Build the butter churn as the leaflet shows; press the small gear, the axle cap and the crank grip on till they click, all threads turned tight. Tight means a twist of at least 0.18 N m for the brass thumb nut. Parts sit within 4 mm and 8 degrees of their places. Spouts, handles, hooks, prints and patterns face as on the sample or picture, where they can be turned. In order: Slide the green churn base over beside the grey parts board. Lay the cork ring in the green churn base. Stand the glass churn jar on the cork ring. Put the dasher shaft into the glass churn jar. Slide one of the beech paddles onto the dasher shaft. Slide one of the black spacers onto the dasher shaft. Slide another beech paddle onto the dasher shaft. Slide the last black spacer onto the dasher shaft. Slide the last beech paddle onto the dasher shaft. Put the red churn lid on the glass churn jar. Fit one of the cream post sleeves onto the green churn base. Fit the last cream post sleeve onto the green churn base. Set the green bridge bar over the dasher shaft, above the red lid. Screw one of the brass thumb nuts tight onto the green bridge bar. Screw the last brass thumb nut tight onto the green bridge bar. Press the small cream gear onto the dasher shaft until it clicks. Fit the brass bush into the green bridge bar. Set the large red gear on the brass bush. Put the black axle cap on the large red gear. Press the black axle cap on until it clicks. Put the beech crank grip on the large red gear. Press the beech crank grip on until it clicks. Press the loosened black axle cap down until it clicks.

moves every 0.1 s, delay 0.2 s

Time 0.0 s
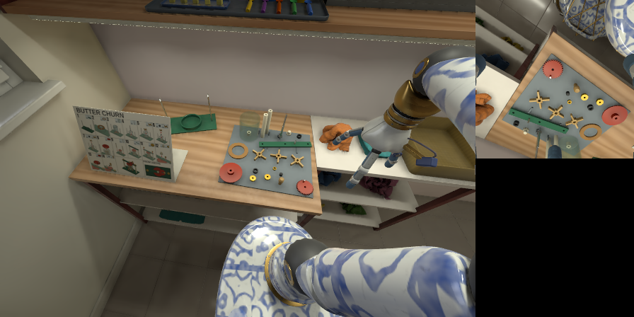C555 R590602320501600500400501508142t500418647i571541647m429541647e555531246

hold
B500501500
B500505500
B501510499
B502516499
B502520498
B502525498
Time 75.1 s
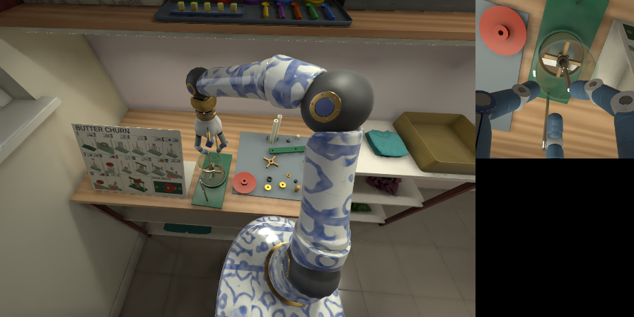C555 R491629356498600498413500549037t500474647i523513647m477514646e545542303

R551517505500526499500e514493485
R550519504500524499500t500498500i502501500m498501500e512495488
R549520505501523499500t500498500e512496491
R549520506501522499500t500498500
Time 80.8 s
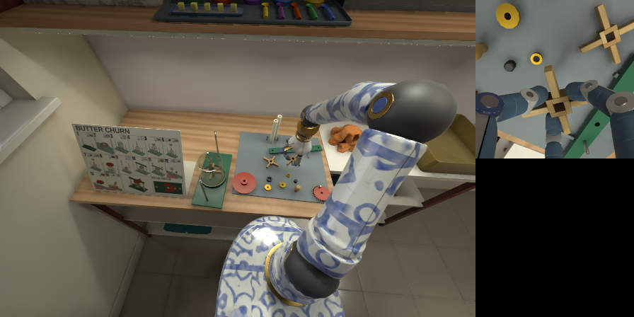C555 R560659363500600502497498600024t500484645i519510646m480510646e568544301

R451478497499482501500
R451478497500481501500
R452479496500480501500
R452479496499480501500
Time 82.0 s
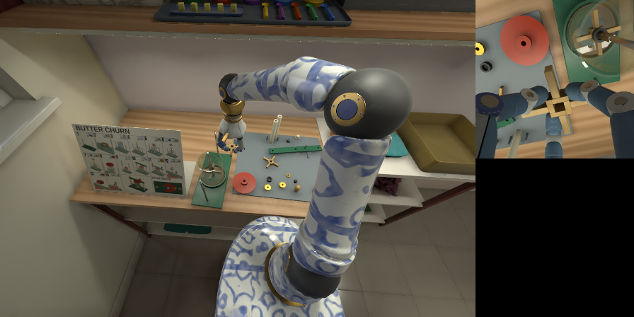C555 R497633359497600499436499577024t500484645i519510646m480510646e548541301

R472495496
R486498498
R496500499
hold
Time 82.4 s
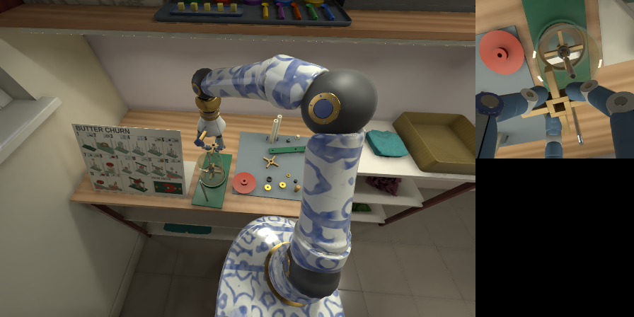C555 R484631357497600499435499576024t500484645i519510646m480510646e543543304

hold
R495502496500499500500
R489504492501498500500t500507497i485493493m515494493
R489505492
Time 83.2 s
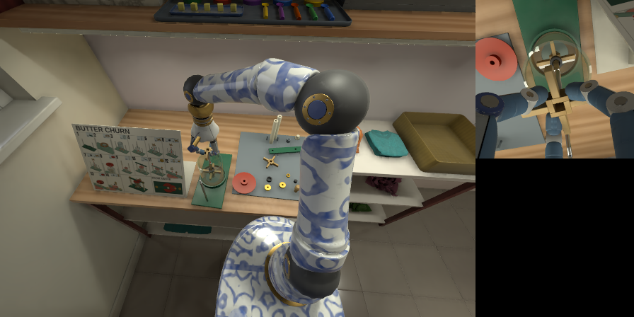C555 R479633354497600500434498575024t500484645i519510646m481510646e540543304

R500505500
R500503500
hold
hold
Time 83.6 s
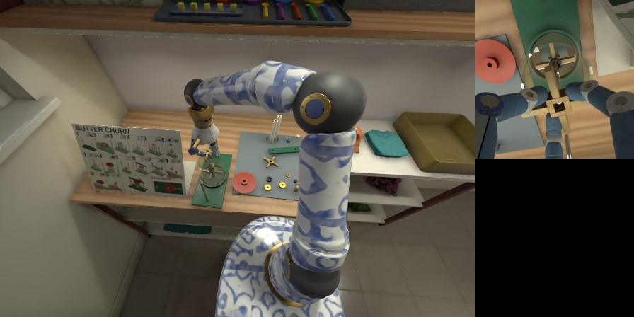C555 R479636354497600500434498575024t500484645i519510646m481510646e540544305

R500508500
R500517500
R501522500
R501524500500500501500
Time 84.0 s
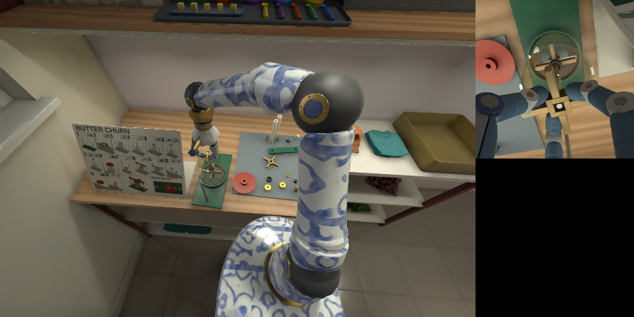C555 R479640354497600500434498575024t500484645i519510646m481510646e540545306

R500522500
R500518500
R500513499
R500509499
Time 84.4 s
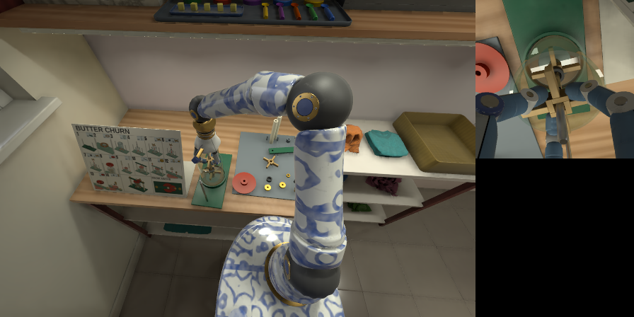C555 R479649353496600500434498575024t500484645i519510646m481510646e539547310

R501505500
hold
hold
R500499500
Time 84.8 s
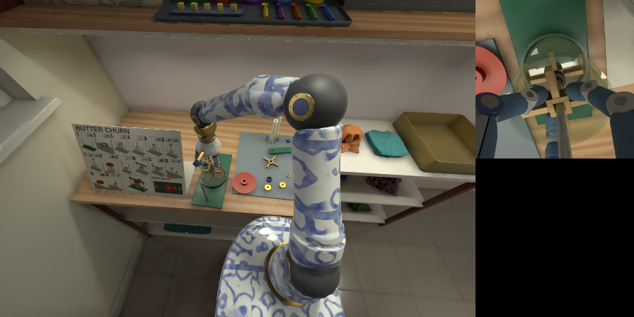C555 R480652353496600500434497575024t500484645i519510646m481510646e538548311

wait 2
R500500500500504500500
R500500500500508500500
R500499499500506500500
R501499498t500505498i488495495m511496495
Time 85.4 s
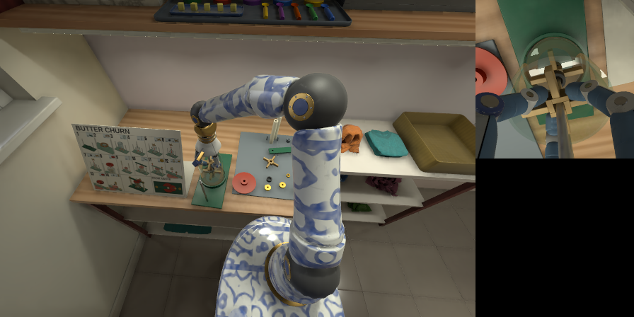C555 R480652353496600500439497579024t500484645i519510646m481510646e538548310

R501500498t500502500i496498499m504498499
Rt500499500i501500500m499500500
Ri501501500m499501500
Rt500498499i501501499m499501499
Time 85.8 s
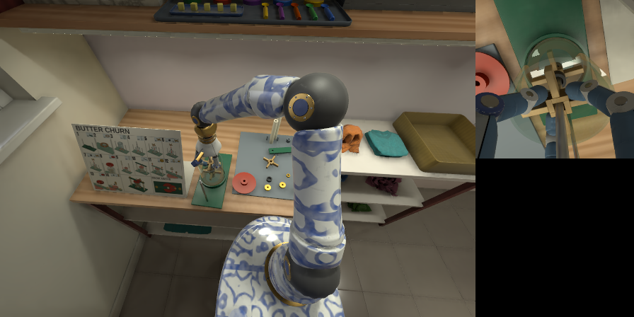C555 R480652353496600500440497580026t500482646i520510647m480510646e538547310

Rt500498500i502501500m498501500
Rt500498500
Ri501501500m499501500
hold
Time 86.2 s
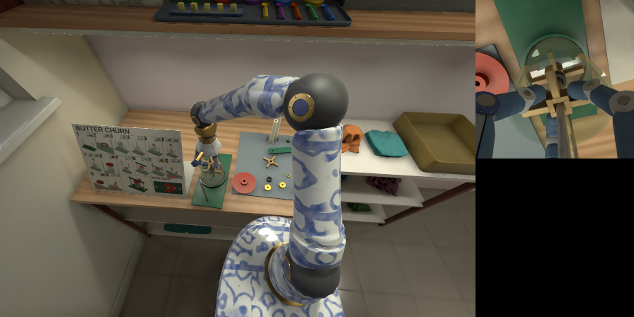C555 R480652353496600500440497580030t500480645i522511647m478511646e538547310

Ri499500500
hold
hold
R500488500
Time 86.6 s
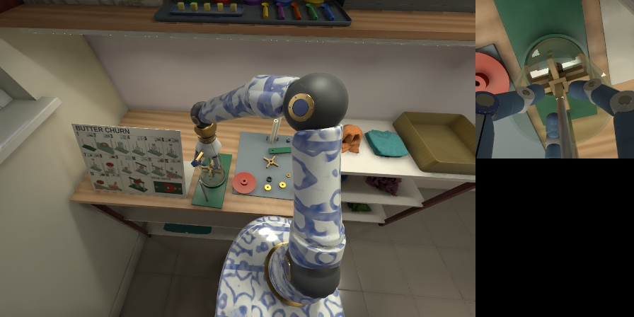C555 R480652353496600500440497580030t500480645i522512647m478512646e538547310

R500476500
R500469500t500497501m501500501
R501466500t500496501i500501500e506492489
R502465500m501500500e506492489
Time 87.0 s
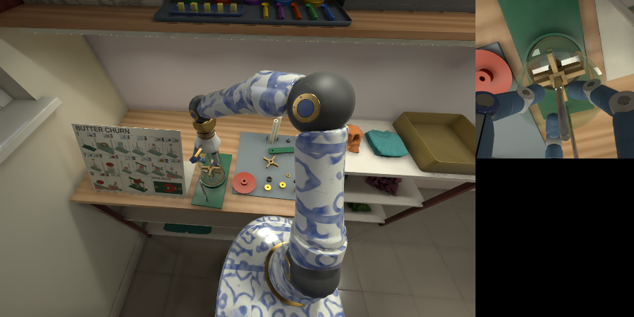C555 R480641353496600500440497580031t500478646i521512647m478512647e539545306

R506467500t500496501i502502500m499501500e505492488
R520483499500501499500m498502500
R535501499500501498500t500497500i502501500
R543515499500501498500
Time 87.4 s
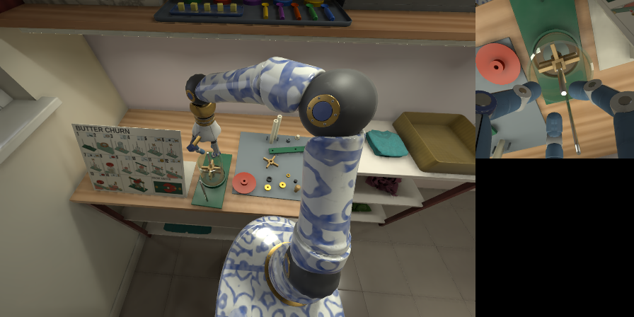C555 R486631353496600501440497580037t500474647i523513647m477513647e543540300

R546523499
R546528499
R544531499
R543533498500501499500
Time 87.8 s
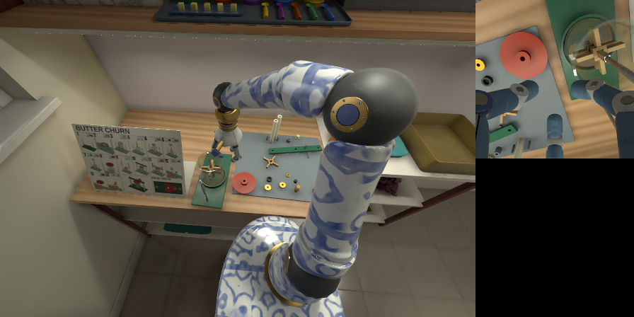C555 R504640352497600501441498581038t500473646i523514647m476514647e549538295

R543533498
R542534499500500499500
R542534499e518509512
R542533499500500499500
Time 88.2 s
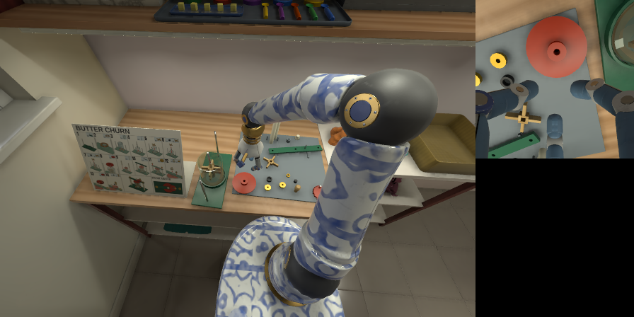C555 R523655352498600501441498581039t500473646i523513647m476514647e555539297

R541531499
R533526499
R523519499
R512510499
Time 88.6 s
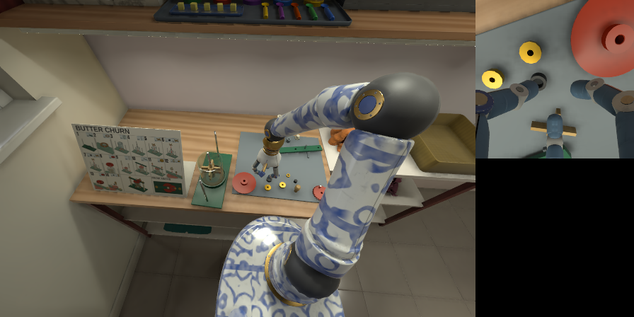C555 R540669351499600500441499581039t500473646i524514647m476514647e563544302

R504502500
hold
hold
R499510499500496499500
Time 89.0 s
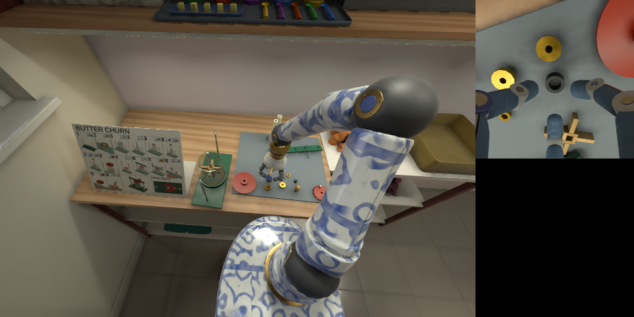C555 R544671351499600501441499581039t500473646i524514647m476514647e565545303

R498520498500492499500
R499520499500494500500
R500515500
R500508500
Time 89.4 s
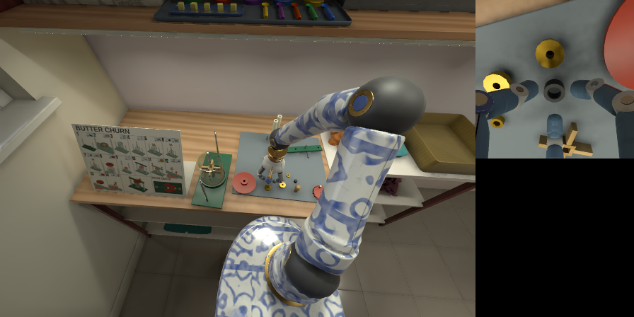C555 R543678350500600500435499576039t500473646i524514647m476514647e564548308

hold
hold
Rt500502500i498499500m503499500
Rt500508500i493496500m507496500
Rt500507500i495497500m505497500
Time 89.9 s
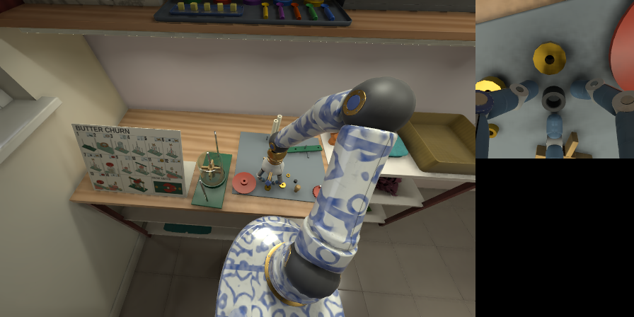C555 R543680350499600501435499576038t500473646i523513646m476513647e564549310

Rt500504499i495497498m505497498
Rt500507497i490495496m510494496
Rt500508497i489494495m511493495
Rm509495496
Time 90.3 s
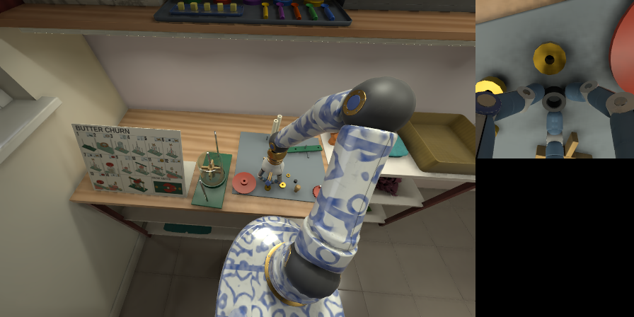C555 R543680350499600501435499576021t500481645i516509645m484509645e564549310

hold
R500499500
R500494500
R500489500
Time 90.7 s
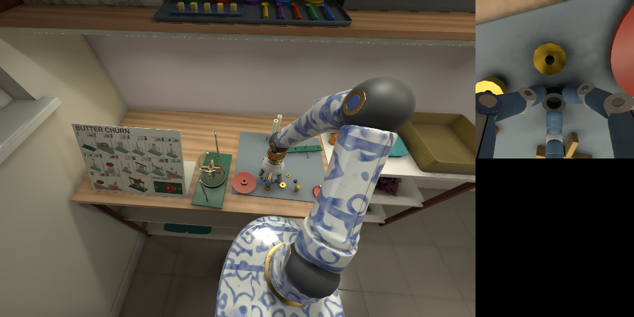C555 R543680350499600501435499576019t500482646i515508645m485508645e564549310

R500487499
R500487500
R501491500
hold
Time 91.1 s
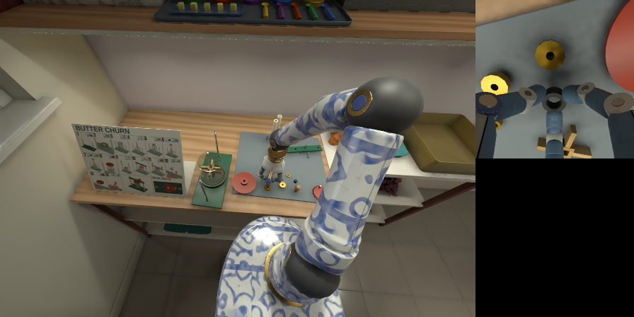C555 R543675350500600501435499576019t500482646i515508645m485508645e564546306

hold
hold
R490492500500499500500
R479484501500498500500
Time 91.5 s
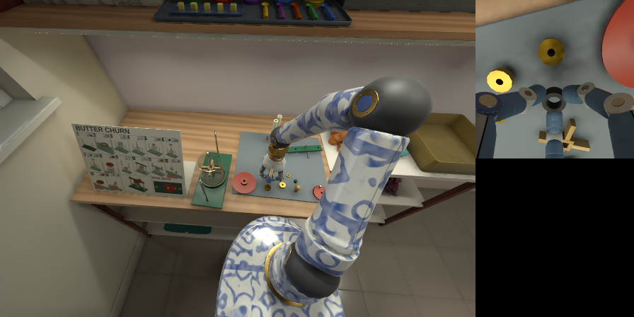C555 R543674350500600501435499576019t500482646i515508645m485508645e564546305

R469477502500496500500
R463471502499494500500
R460469502499493500500
R458469503500492500500e489495495
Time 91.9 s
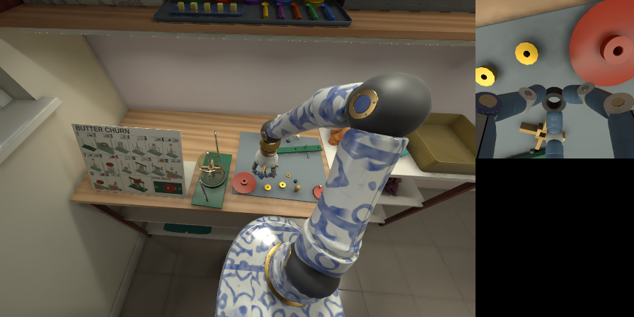C555 R528662351500600500430500571019t500482646i515509645m485508645e559542302

R458469502499491500500
R459468502499491500500
R459468502499491500500
R459469503499490500500
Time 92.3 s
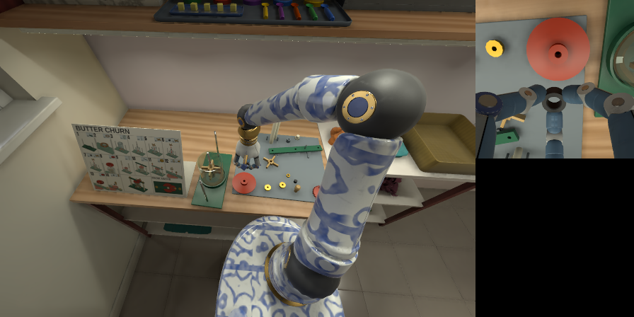C555 R512650352500600500422501562019t500482646i515508645m485508645e553541300

R459470503500491501500
R459469502500492501500
R459468502499492500500
R460470503499493500500t500506497i493495497
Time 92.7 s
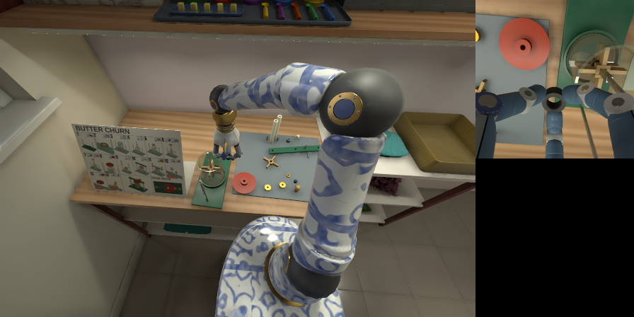C555 R493636353500600499414501551019t500482646i515509645m485508645e547541301

R467476502500496500500
R477483501500498500500
R488491501
R496497501
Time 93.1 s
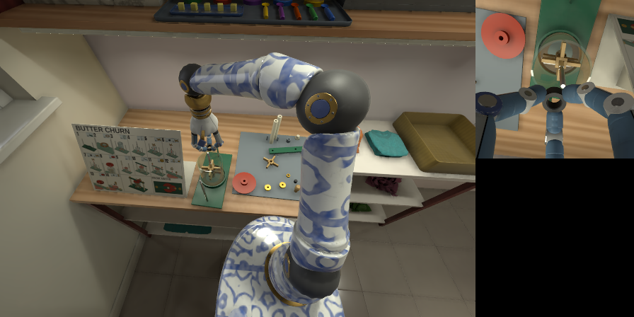C555 R478624354501600498410502544019t500482645i515508645m485509645e540544305

hold
hold
R501510501501500501500
R501520501
R501519501500500501500
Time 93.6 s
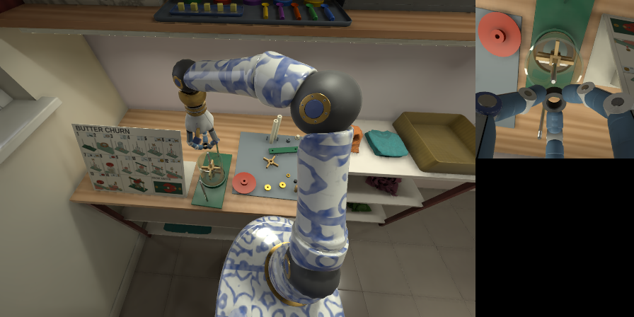C555 R478626354500600499410501545019t500482645i515508645m485509645e540544306

R501514501
R502511500
R501509500
R500508500
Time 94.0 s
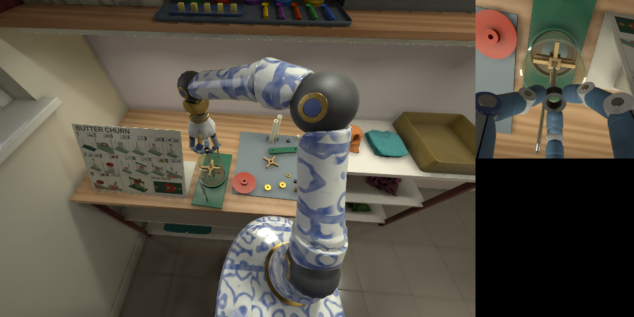C555 R478632355500600499410500544019t500482645i515508645m485509645e540546308

R500506500
R500503500
R500501500
hold
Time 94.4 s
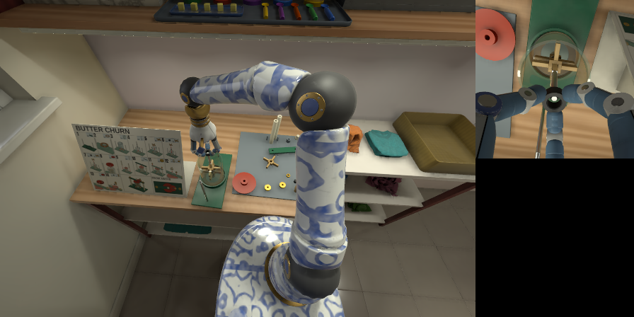C555 R478636355500600499410500544019t500482645i515508645m485509645e540546308

hold
R500507500e502504504
R500515500e502506507
R500520500
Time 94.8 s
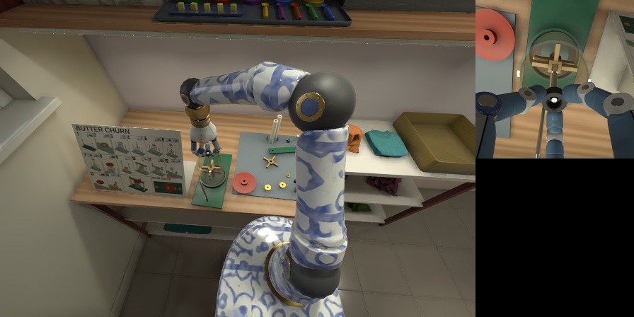C555 R478638355500600499410500545019t500482645i515508645m485509645e540547309

R500522499500500501500
R501521500i491495496
R501519500
R500515500
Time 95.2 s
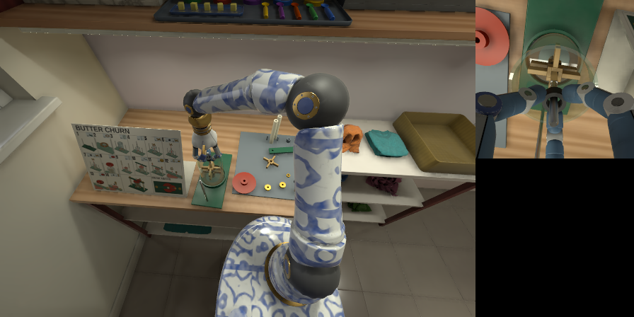C555 R478646355499600499410500545019t500482645i515508645m485509645e540549313

R500510500t500504498i494497497m506497497
Rt500502499i498499499m502499499
Rt500499500i501500500m499500500
Rt500499500i501501500m499501500
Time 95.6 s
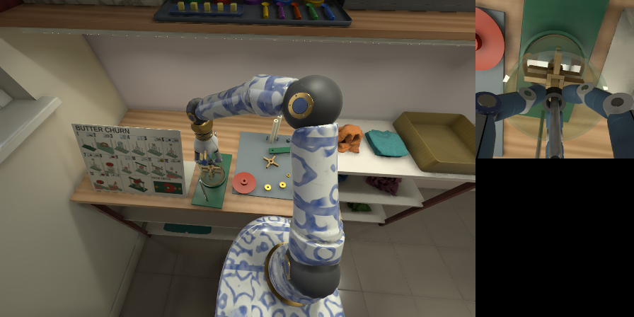C555 R478651355499600499410499545020t500481645i515508645m485509645e539551314

Rt500498500i501501500m499501500
Rt500498500i502501500m498501500
hold
Rt500499500i503501500m498501500
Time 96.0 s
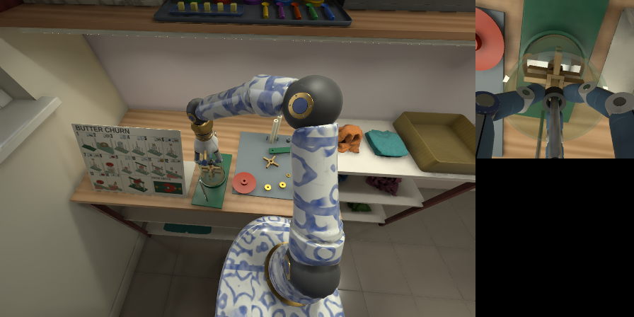C555 R478651355499600499410499545024t500479645i517510646m483510645e539551314

Rt500498501i503502501m498502501
Rt500498501m497502501
Rt500498501
hold
hold
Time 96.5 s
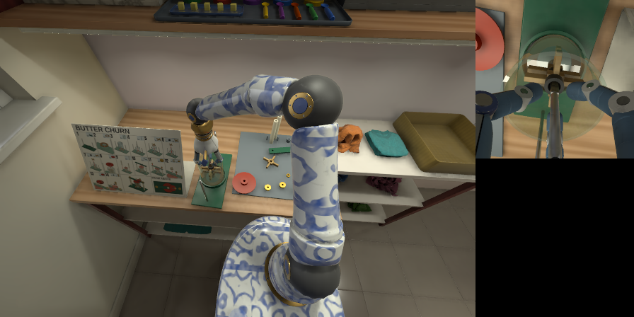C555 R478651354499600499410499545031t500476647i521512646m480512646e539551314

R500489500m498501501
R500477500
R500470499
R501468500i501501500
R502468501500501500500
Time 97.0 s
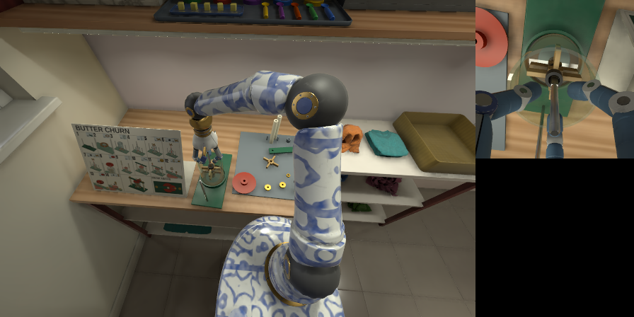C555 R478642354499600499410499545032t500476647i521512646m478513647e540548311

R505470501500503500500t500497500i502502500m498501500
R517480504500511500500i502501500
R531491508500519500500
R540506510500522500500
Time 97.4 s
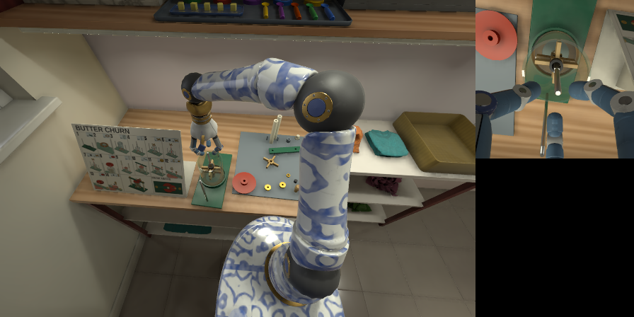C555 R482630355498600499414499552036t500474647i522513647m477513647e542544305

R544518511500522500500t500498500i502501500m498501500e517497495
R545524512500519499500
R544527511500515499500t500498500i502501500
R541528510500514500500t500497500i503502500m498501500
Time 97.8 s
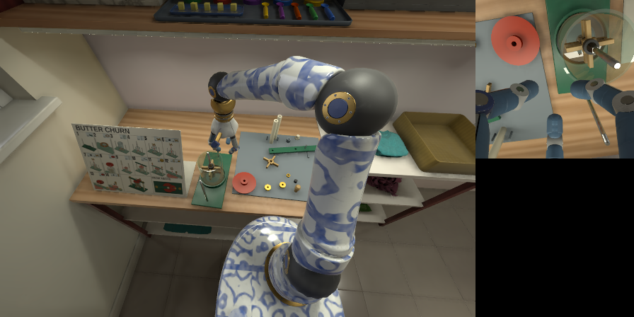C555 R501636360498600500435499576040t500472647i524514647m476514647e549542302

R541529510500514500500
R541530511500514499500
R540530511501514499500t500498500i502501500m498501500
R540530511501515500500t500498500i502501500m497501500
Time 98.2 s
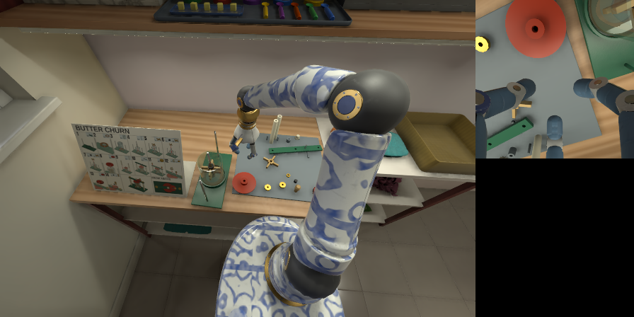C555 R520650365498600500453500588045t500469647i527516647m474515647e555544305

R540530511500516500500
R540530510500515499500
R538529510501513499500
R532524508501508500500
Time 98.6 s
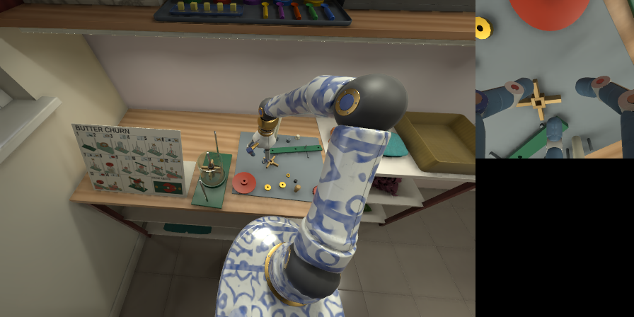C555 R540665370499600500478500598050t500467647i529517647m471516647e561549310

R523517506501504500500
R512509504
hold
hold
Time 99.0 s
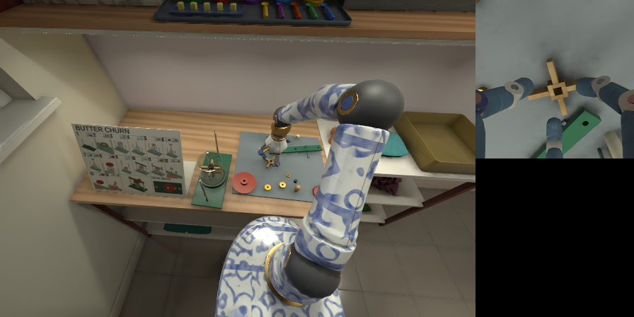C555 R548672372499600501484499599050t500467647i529517647m471516647e565553314

hold
hold
hold
R500509499499500499500
R500519498
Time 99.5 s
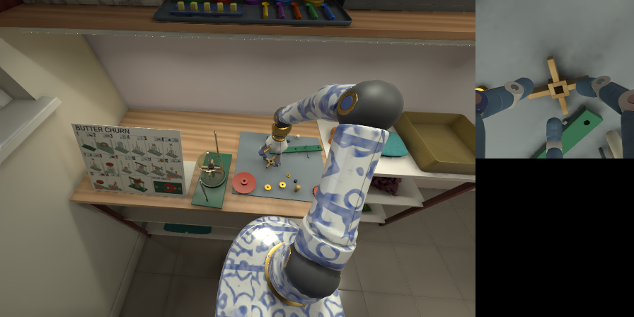C555 R548672372499600501483499599050t500467647i529517647m471516647e565553314

R500519499
R500514499e503508508
R499508500
hold
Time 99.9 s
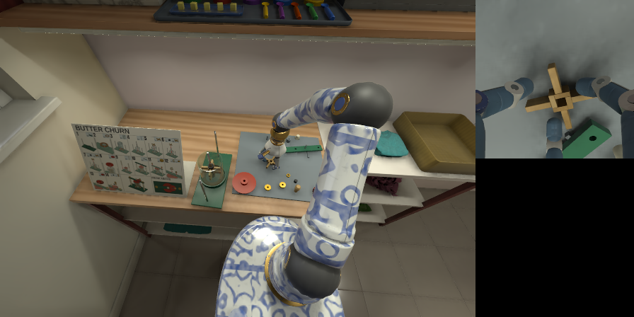C555 R548679372500600500483500599050t500467647i529517647m471516647e565557318

Rm500501500
Rt500503500i497499500m503499500
Rt500509500i493496500m508496500
Rt500512500i490494500m511494500
Rt500512500i490494500m511494500
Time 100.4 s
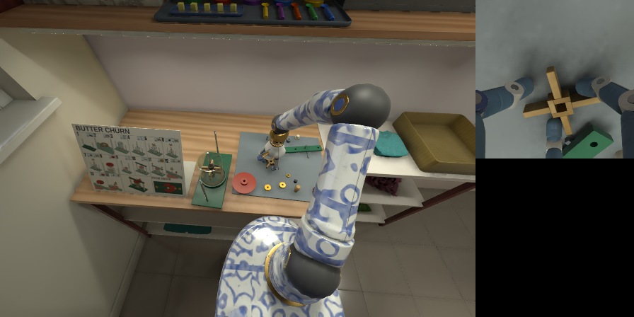C555 R548680372500600500483500599047t500469647i527516647m472515647e565558319

Rt500502499i498499499m503499499
Rt500503498i494497497m506497497
Rt500505496i489494494m511495494
Rt500509496i486493493m514493493
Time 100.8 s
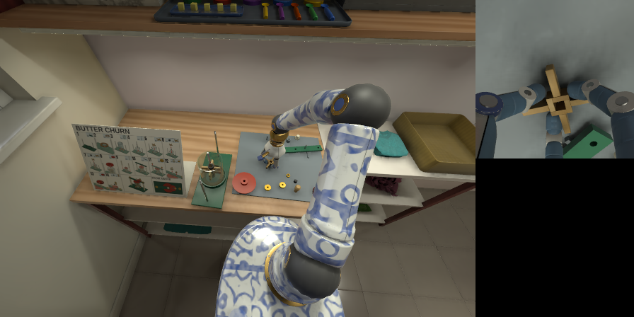C555 R548680372500600500483500599028t500480646i521511646m480511647e565558319

Ri487494494
Rt500506498i487495494
R500499500
R500494500
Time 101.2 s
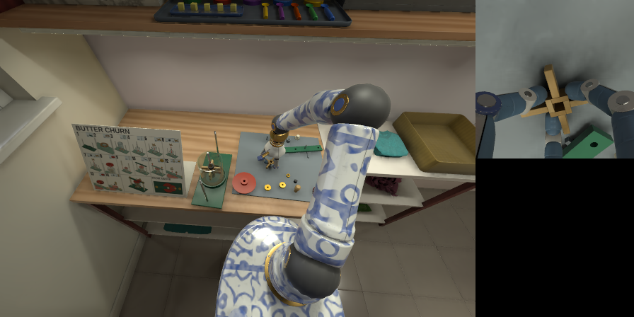C555 R548680372500600500483500599024t500483644i520509645m481509645e565558319

R500489500
R501486499
R501486500
R500491500
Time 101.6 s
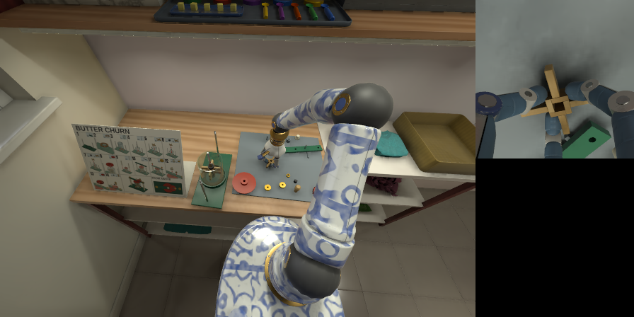C555 R548677372500600500483500599024t500483645i520510645m481509645e565555316

hold
hold
hold
R492492498500499500500
